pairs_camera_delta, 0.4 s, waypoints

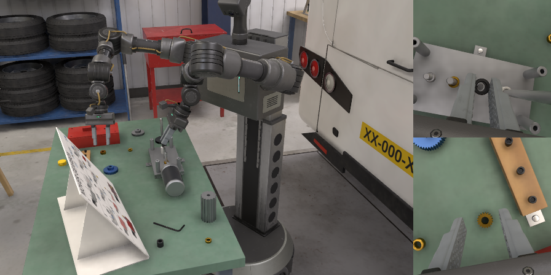R -434 19 1625, 3 99 12, -100 3 -5, 41. L -165 10 1538, -51 82 26, -24 -43 87, 17. Base. Camera 1633, -1 -90 -45

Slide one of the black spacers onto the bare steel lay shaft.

R: position x=+0 y=+0 z=+0 rotation rx=+0.5 ry=+0.0 rz=-0.1 | L: position x=+0 y=+8 z=+5 grip=-17 | base forward=+0 left=+0 turn_left=+0.0
